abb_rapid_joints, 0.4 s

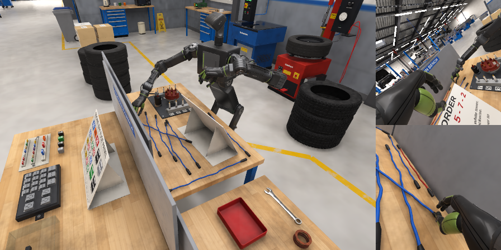R joints 57 39 -70 76 41 -36 34, 647 -203 866, 22 7 -97, 94 24 23, 16, tips 21 60 112, 23 91 126, 6 91 125, -10 40 66, -21 39 59. L joints 85 78 -62 106 133 -59 -38, 439 248 1203, 20 -41 -89, -40 79 -45, 26, tips 15 -26 124, 24 -67 125, 6 -67 125, -10 -40 66, -21 -39 60. Torso joints 457. Base. Camera 1277 967 1708, -56 -58 -59, -72 70 0
T_ROB_R: MoveAbsJ [56.9,39.3,-70.0,76.5,40.8,-35.9,34.4], vmax, fine, tool0;
T_ROB_R: g_MoveTo 16.3;
T_ROB_R: Set_thumb [20.9,59.8,112.3];
T_ROB_R: Set_index [23.4,91.2,125.7];
T_ROB_R: Set_middle [6.2,91.2,125.4];
T_ROB_R: Set_ring [-9.9,40.1,65.8];
T_ROB_R: Set_little [-21.0,39.1,59.1];
T_ROB_L: MoveAbsJ [84.9,78.3,-62.0,105.6,132.7,-59.4,-38.1], vmax, fine, tool0;
T_ROB_L: g_MoveTo 26.1;
T_ROB_L: Set_thumb [15.1,-26.0,124.4];
T_ROB_L: Set_index [23.7,-67.3,125.4];
T_ROB_L: Set_middle [5.8,-66.9,125.4];
T_ROB_L: Set_ring [-9.6,-40.4,66.3];
T_ROB_L: Set_little [-20.9,-39.1,60.0];
Set_torso [457.2];
Set_base [0.0,0.0,0.0];

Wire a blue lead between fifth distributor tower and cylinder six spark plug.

T_ROB_R: MoveAbsJ [63.9,35.3,-72.4,68.9,55.3,-43.9,23.7], vmax, fine, tool0;
T_ROB_R: g_MoveTo 32.4;
T_ROB_R: Set_thumb [15.3,26.3,124.2];
T_ROB_R: Set_index [23.7,73.9,125.7];
T_ROB_R: Set_middle [6.5,71.5,125.4];
T_ROB_R: Set_ring [-10.8,40.3,66.3];
T_ROB_R: Set_little [-20.7,39.1,59.1];
T_ROB_L: MoveAbsJ [84.9,78.3,-61.9,105.6,132.7,-59.3,-38.1], vmax, fine, tool0;
T_ROB_L: g_MoveTo 26.5;
T_ROB_L: Set_thumb [15.2,-25.9,124.4];
T_ROB_L: Set_index [23.9,-67.2,124.6];
T_ROB_L: Set_middle [5.8,-67.1,125.5];
T_ROB_L: Set_ring [-9.7,-40.6,66.3];
T_ROB_L: Set_little [-20.7,-39.1,60.0];
Set_base [0.0,0.1,0.0];
